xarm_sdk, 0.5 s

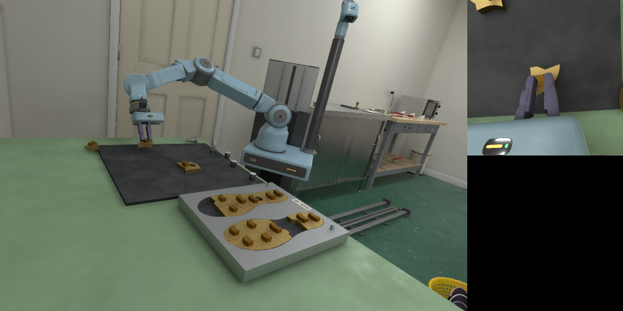R 595 -358 61, 33 47 -82, 82 -57 1, 14. Camera 1356 172 336, -92 -25 -31, -31 94 17
arm.set_servo_cartesian([594.9, -358.5, 60.6, 179.6, -35.2, 55.5])
arm.set_gripper_position(163)

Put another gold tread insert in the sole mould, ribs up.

arm.set_servo_cartesian([665.3, -258.9, 78.6, 180.1, -35.4, 54.8])
arm.set_gripper_position(0)
